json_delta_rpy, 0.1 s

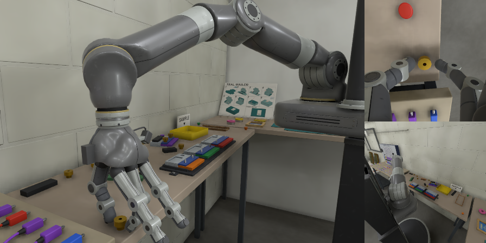R 240 708 827, -5 -1 -100, -99 -12 5, 35, tips 0 -30 176, 30 122 159, 0 28 178, -30 124 157. Base. Camera -129 963 1085, 64 -75 -17, -76 -65 1

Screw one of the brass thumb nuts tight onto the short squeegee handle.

{"arm": {"grip": 0.16, "thumb": {"thumb_x": 0.0, "thumb_y": 2.9, "thumb_z": 0.0}, "index": {"index_x": 0.0, "index_y": -1.5, "index_z": 1.5}, "middle": {"middle_x": 0.0, "middle_y": -2.5, "middle_z": 0.0}}}
